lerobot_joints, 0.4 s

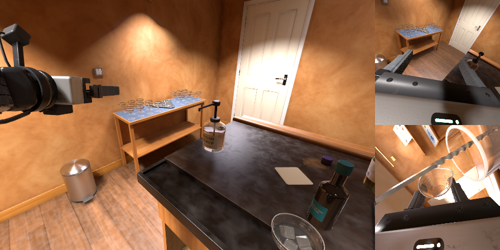R joints 110 96 -97 85 28 -47 -10, 441 -751 239, 61 -76 -22, 14 38 -91, 53. L joints 136 66 -118 125 -139 49 76, 533 232 301, 97 -14 -21, -14 -99 0, 110. Torso joints 479. Base. Head 0 24. Camera 132 0 387, 91 0 -41, 0 -100 0
{"right_j1.pos": 109.6, "right_j2.pos": 96.0, "right_j3.pos": -97.1, "right_j4.pos": 85.3, "right_j5.pos": 27.8, "right_j6.pos": -47.0, "right_j7.pos": -9.9, "right_grip.pos": 49, "left_j1.pos": 136.5, "left_j2.pos": 65.7, "left_j3.pos": -118.4, "left_j4.pos": 125.1, "left_j5.pos": -139.1, "left_j6.pos": 48.7, "left_j7.pos": 76.4, "left_grip.pos": 100, "t1.pos": 479.5, "forward.pos": 0.0, "left.pos": 0.0, "turn_left.pos": 0.0, "pan.pos": 0.1, "tilt.pos": 24.0}

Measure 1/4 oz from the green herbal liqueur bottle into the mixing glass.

{"right_j1.pos": 109.1, "right_j2.pos": 97.2, "right_j3.pos": -98.3, "right_j4.pos": 86.4, "right_j5.pos": 23.7, "right_j6.pos": -44.4, "right_j7.pos": -2.9, "right_grip.pos": 44, "left_j1.pos": 136.5, "left_j2.pos": 65.7, "left_j3.pos": -118.4, "left_j4.pos": 125.1, "left_j5.pos": -139.1, "left_j6.pos": 48.8, "left_j7.pos": 76.4, "left_grip.pos": 100, "t1.pos": 479.5, "forward.pos": 0.0, "left.pos": 0.0, "turn_left.pos": 0.0, "pan.pos": 0.1, "tilt.pos": 24.0}
